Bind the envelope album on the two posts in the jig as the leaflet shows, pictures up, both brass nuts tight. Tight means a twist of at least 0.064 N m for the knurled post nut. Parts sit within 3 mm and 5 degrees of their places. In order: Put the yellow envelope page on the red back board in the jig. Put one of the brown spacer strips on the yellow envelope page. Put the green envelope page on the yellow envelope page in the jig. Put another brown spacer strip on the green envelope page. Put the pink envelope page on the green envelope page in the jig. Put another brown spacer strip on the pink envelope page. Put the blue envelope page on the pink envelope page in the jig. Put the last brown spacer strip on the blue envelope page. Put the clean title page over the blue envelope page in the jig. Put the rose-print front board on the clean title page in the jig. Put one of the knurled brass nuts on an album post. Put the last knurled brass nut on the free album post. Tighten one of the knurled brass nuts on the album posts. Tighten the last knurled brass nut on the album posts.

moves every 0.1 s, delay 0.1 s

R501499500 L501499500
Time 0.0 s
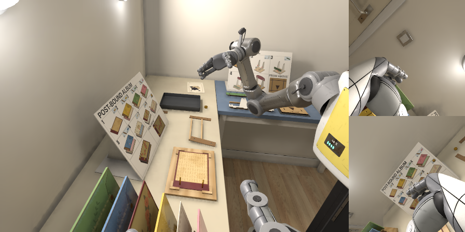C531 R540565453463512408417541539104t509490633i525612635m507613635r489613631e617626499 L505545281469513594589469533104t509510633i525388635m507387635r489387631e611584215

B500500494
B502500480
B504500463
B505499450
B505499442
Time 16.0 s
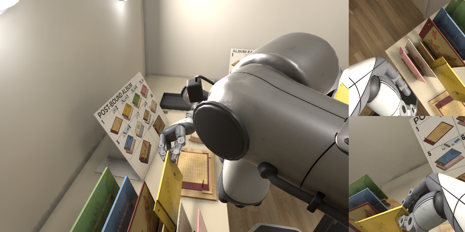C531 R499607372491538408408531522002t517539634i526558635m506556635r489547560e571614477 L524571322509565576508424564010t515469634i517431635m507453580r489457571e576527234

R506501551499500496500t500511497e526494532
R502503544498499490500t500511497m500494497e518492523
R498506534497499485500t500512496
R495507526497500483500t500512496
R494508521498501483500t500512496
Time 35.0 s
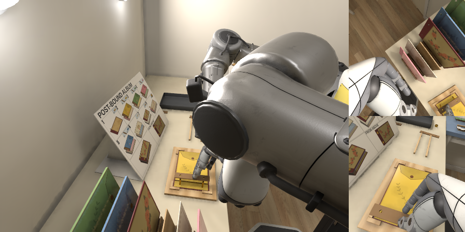C531 R521635380459588478517531593002t516538635i517564636m507548572r489545565e543542437 L524571322509565576508424564010t515469634i517431635m507453580r489457571e576528234

hold
hold
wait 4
R500499501
hold
R501499501
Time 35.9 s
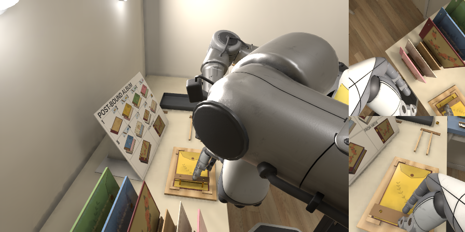C531 R521636380458588477517532593002t516538635i517564636m507548572r489545565e543543438 L524571322509565576508424564010t515469634i517431635m507453580r489457571e576528234

hold
R501499501501500500500
R502500500503500501500
R502502499505500501500
R502504499
R501505500
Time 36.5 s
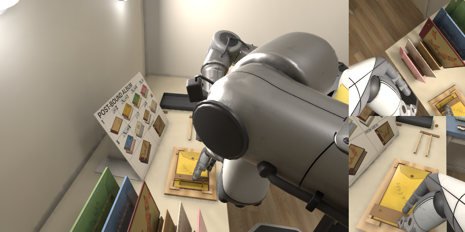C531 R521636380457588481517529594002t516538635i517564636m507548572r489545565e543543435 L524571322509565576508424564010t515469634i517431635m507453580r489457571e576528234

hold
hold
hold
hold
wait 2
R501506501
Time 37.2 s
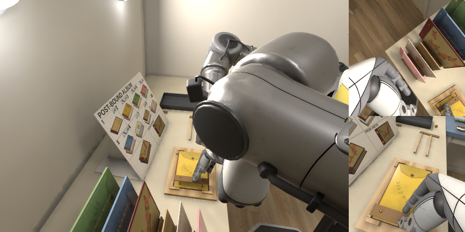C531 R521638380457589482517528595002t516538635i517564636m507548572r489545565e543544435 L524571322509565576508424564010t515469634i517431635m507453580r489457571e576528234

R501512501
R501514501
R501513501t500503499m500500501
R502508501t500501500i500499500
Rt500501500i499502501m500500499
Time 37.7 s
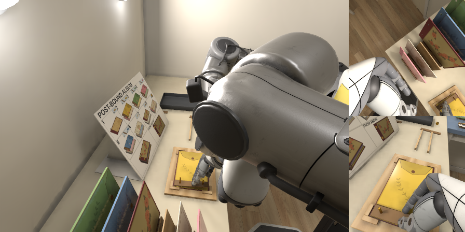C531 R521643380457589482517528595002t516537635i517562635m507548573r489545565e542548434 L524571322509565576508424564010t515469634i517431635m507453580r489457571e576527234

Rt500501500i499504501m500500499
Rt500501499i499505501
Rt500500499i499506501
R501503499t500498499i499509501
Rt499495499i498513501m500500502r500499502
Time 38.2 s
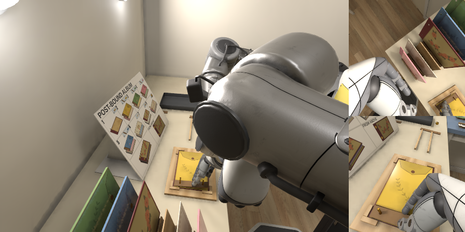C531 R521643381457589482517527595003t516535634i518561634m507548572r489545565e542548434 L524571322509565576508424564010t515469634i517431635m507453580r489457571e576528234

Rt499495500i498514502m500498504r500499504
Rt499497500i497515502m500498504r500499505
Ri497516503m500499504
Ri497517503r500500502
Ri497517503m499500502
Ri496519503m499501502r500500501
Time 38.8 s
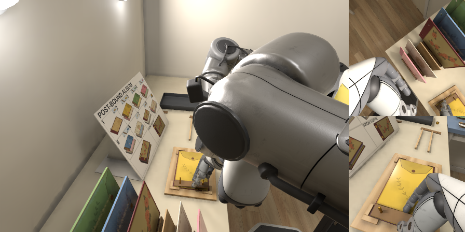C531 R521644380457588482517528595008t515531634i518564633m507546577r490544570e542548433 L524571322509565576508424564010t515469634i517431635m507453580r489457571e576528234

Ri496519504
Ri496520504m500501502
R501503501i496521504
R501498501
R501490502t500501500i496522503
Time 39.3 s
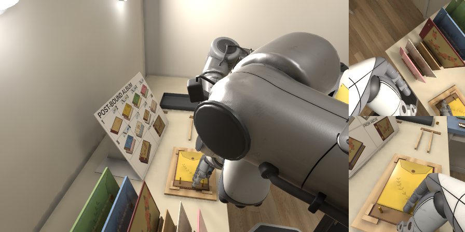C531 R521643380457588482517528595010t515530634i517566634m507547580r490544571e542548433 L524571322509565576508424564010t515469634i517431635m507453580r489457571e576527234

R501477502i497519501
R500465501500500500500i499506500e505475504
R496459499i502488499
R492460498i502483498
R491469498
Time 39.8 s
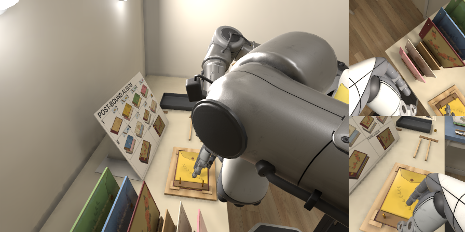C531 R520629380457589482517528595019t515531634i514585637m507547580r490544571e544538436 L524571322509565576508424564010t515469634i517431635m507453580r489457571e576527234

R493479499i501493499
R496489500
hold
hold
hold
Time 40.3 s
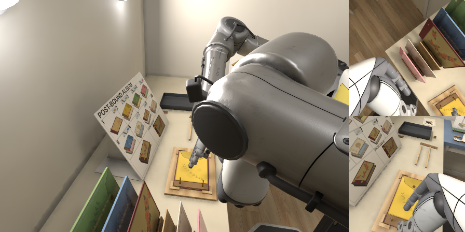C531 R517619379457589482517527595011t515531634i517570636m507547580r490544571e546532437 L524571322509565576508424564010t515469634i517431635m507453580r489457571e576527234

hold
hold
R502500501
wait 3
Rt499497501i500504501m500500502
Rt497486503i500517503m499500517
Rt495472502i502527502m498518541
Rt494465498i505531499m498550549
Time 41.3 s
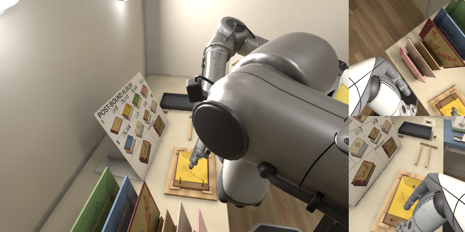C531 R517620379457589482517527595018t515527635i517577637m507546585r490544571e546532437 L524571322509565576508424564010t515469634i517431635m507453580r489457571e576527234

Rt496472496i505524497m500562535
Ri507515497m502541513
Rm502522501
hold
Rt500503501i501500500m500499500
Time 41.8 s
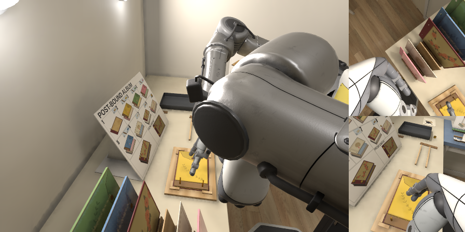C531 R517620379457589482517527595103t509490633i525612635m506607636r490544571e546532437 L524571322509565576508424564010t515469634i517431635m507453580r489457571e576527234

R496494500499496502500t501506501i500496501m500491500
R488489498497491505500t501509501i500492501m500488500
R483485498496488507500t502510500i500490500m500489500
R480482498495486509500t502509500i500490500m500489500
R479481498495485509500t501509500i500491499m500489500
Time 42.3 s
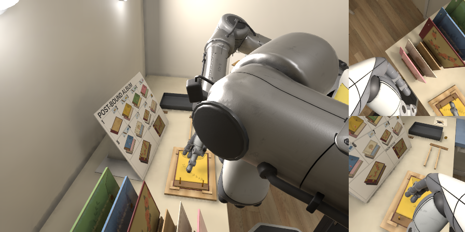C531 R512616378455585474504531595086t510499634i525604636m506599635r490544571e547530440 L524571322509565576508424564010t515469634i517431635m507453580r489457571e576527234

R478481498495485509500t502509500i500491500m500489500
R478482497495485510500t502510500i500490500m500489500
R478483497495485510500t502509500i500490500m500489500
R477483497495485509500t502510500i500489500m500489500
R477484498495485509500t502510500i500489500m500489500
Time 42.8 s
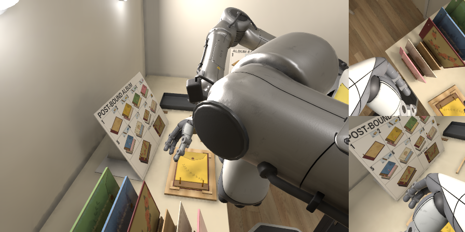C531 R499606375452574453472538588055t513514634i525588636m506581635r490544571e551526450 L524571322509565576508424564010t515469634i517431635m507453580r489457571e576527234

R476486498495485510500t502510500i500489500m500489500
R476487497495485510500t502510500i500489500m500495500e504506517
R475488497494485509500t502510500i500494500m500496500e503508516
R474489497494485509500t501505500i500494500
R473490497495485510500t501504500i500495500
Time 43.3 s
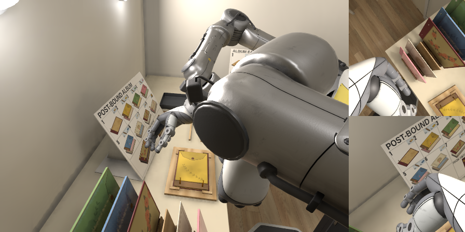C531 R485598372457561433442538572025t515529634i525572636m506569636r490544571e553528459 L524571322509565576508424564010t515469634i517431635m507453580r489457571e576527234

R473492497495485510500t500501500i500498500
R472492494494485509500t500506499i500497499m500497499r500500498
R473494489494485509500t500501500i500499500m501500500r500499500
R477500477495489507500t500501500m500501500
R482506465497493505500r500500501e484517471
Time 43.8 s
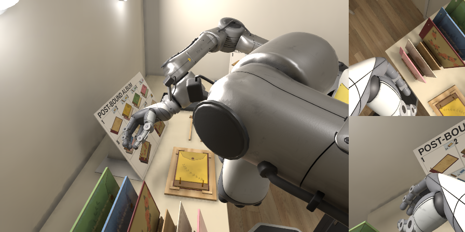C531 R470593366470548418419532548015t516535634i525567635m507565635r490544570e552536464 L524571322509565576508424564010t515469634i517431635m507453580r489457571e576527234

R490509465498496503500m500501500e486512469
R496507473e490511476
R499503486
hold
R502499501
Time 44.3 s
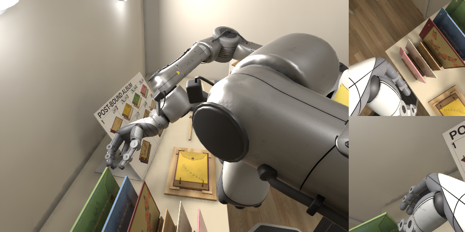C531 R465597351474544414414530541017t516534634i525567636m507567635r490544571e546541452 L524571322509565576508424564010t515469634i517431635m507453580r489457571e576528234

hold
hold
hold
R500499494
R500499487
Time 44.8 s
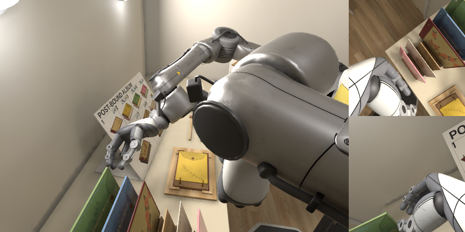C531 R465597351474544414414529542017t516534634i525567636m507567635r490544571e546542452 L524571322509565576508424564010t515469634i517431635m507453580r489457571e576528234

R499499483
R499499482
R499499484500501501500
R500499486499500501500t500501500i500497500m500498500
R500500494498495500500t501504500i500494500m500495500
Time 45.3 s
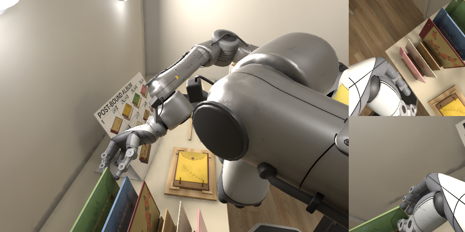C531 R463597343474544414414530542017t516534634i525567636m507567635r490544571e544543444 L524571322509565576508424564010t515469634i517431635m507453580r489457571e576528234

R499501501497489500500i500494500m500495500
R498500505496487501500t501504500i500493499m500495500
R498499506495488501500t501504501i500493500m500495500
R499499505496493501500t501504500m500495500e499525511
Rt500499500i500499500m500494500e499511503
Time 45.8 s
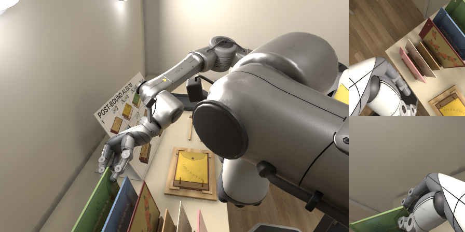C531 R463597341487540410409531527006t517538634i526559636m507561635r490544571e543550447 L524571322509565576508424564010t515469634i517431635m507453580r489457571e576527234

R503498500499499501500t501505498i499496498m500499499
R503499500t501510497i499495498m499498498r500500498
Rt502514496i499494498m499498498r500500497
R501498502t501512496r500500497
R500492502t501511497m500496498r500500497
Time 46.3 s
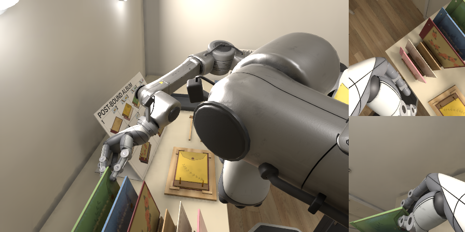C531 R462597341491538408407530522002t517539634i526557636m506559635r490544569e543553448 L524571322509565576508424564010t515469634i517431635m507453580r489457571e576527234

R499486501t501511497r500500497
R498483501t501511497i498493497r500500497
R497485502
R499490502t501511496r500501497
Rt501511496
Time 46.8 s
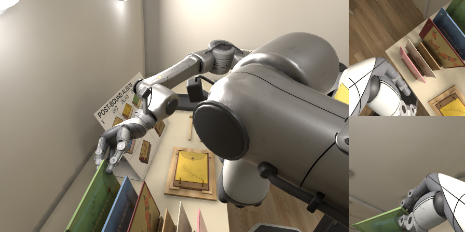C531 R460591341491538408407530522002t517540635i526557636m507558635r490544565e544552448 L524571322509565576508424564010t515469634i517431635m507453580r489457571e576527234

Rt501511497r500501497
R502499500t501511497
Rt501511497r499501498
Rt501511497
Rt501511497r500502499
R502498501t501511497
Rt501511496
Rt501511496
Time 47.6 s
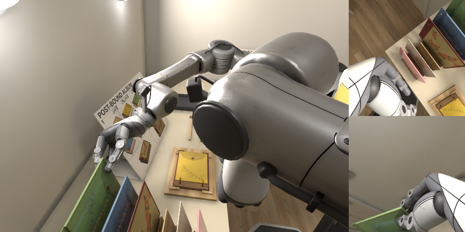C531 R460590342491538408407531522002t517540635i526557636m507558635r489547560e544552448 L524571322509565576508424564010t515469634i517431635m507453580r489457571e576527234

Rt501511496
Rt501511497
R503499506t501511497
R505499516t501511497
R506499530t501511497
R508498543t501511497
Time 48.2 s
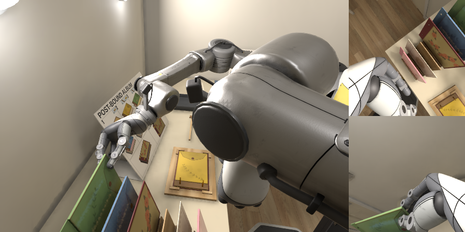C531 R461590346490538408407530522002t517540635i526557636m507558635r489547560e544552451 L524571322509565576508424564010t515469634i517431635m507453580r489457571e576527234

R509498550t501511497
R509499552t501511496
R510500552t501511496
R510499552t501511496
R510499552t501511497
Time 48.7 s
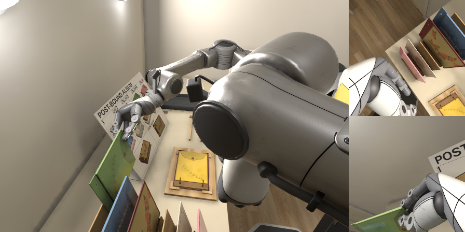C531 R465590373490538408407530523002t517540634i526557636m507558635r489547560e553556474 L524571322509565576508424564010t515469634i517431635m507453580r489457571e576527234

R511501552499499498500t501511497e523518534 Le497500502
R514505546499500494500t501511497e521516529
R518509535498500488500t501511497m500497499e517513522
R521513525498500484500t501511496
R522515517498500482500t501511496
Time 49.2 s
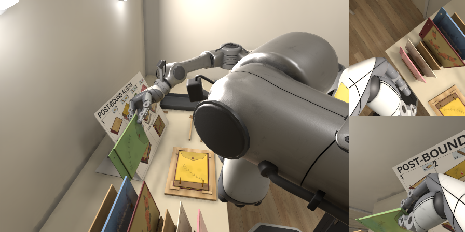C531 R471592396493538408411539523002t517540635i526557636m507558635r489547560e565562491 L524571322509565576508424564010t515469634i517431635m507453580r489457571e576527234

R522514513497500482500t501511496
R522515512497499482500t501511497
R522516512497499482500t501511497
R521515512498500482500t501511497
R521515512498500481500t501512496
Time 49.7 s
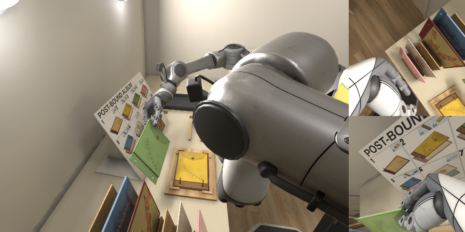C531 R484602404506533406431570521002t517540635i526556636m507559635r489547560e570564497 L524571322509565576508424564010t515469634i517431635m507453580r489457571e576527234

R522515512498500481500t501512496
R522516513498500482500t501512496
R523516513497500482500t501511496
R524516512497500482500t501511496
R523516512498500482500t501511496e502504502
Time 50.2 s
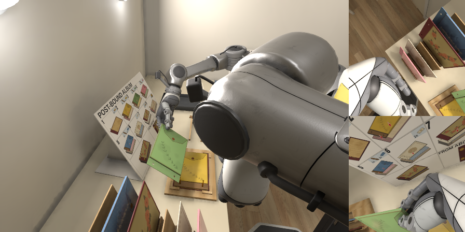C531 R496610411515526405459589518002t517540634i526556636m507559635r489547560e574566500 L524571322509565576508424564010t515469634i517431635m507453580r489457571e576527234

R524516512498499482500t501511496
R525515512498499482500t501512496
R524516512497500482500t501512497
R524516512497500482500t501512497
R524515511498500483500t501512496
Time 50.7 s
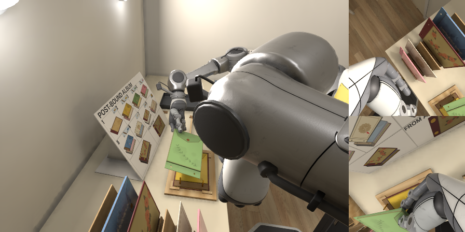C531 R509619418521515404492599514002t517539634i526556636m507559635r489547560e577569503 L524571322509565576508424564010t515469634i517431635m507453580r489457571e576527234

R520512509498500486500t501512496
R514508506499500490500t501512496
Rt501511496
R502500500500499499500t501511496
Rt501512496
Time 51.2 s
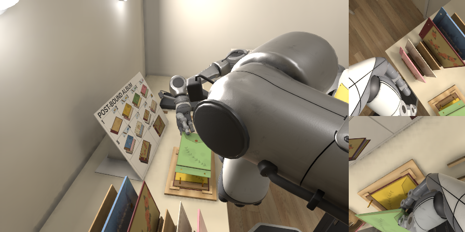C531 R516623421523510403510599512002t517539634i526556636m507559635r489547560e579572504 L524571322509565576508424564010t515469634i517431635m507453580r489457571e576527234

Rt501512496
Rt501512496
Rt501512496
Rt501512496
Rt501512496
Rt501512496
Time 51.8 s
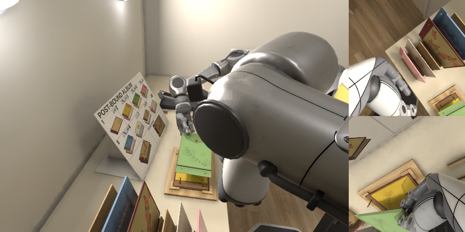C531 R516624421524510403510599512002t517539634i526556635m507559635r489547560e579572504 L524571322509565576508424564010t515469634i517431635m507453580r489457571e576527234

Rt501512496
Rt501512496
R501500500t501512496
R499505500500500499500t501512496
R498510500501499497500t501512496
R497512500501499497500t501512496
R498511499501499497500t501512496i498494498
R500506500t501512496m499496498
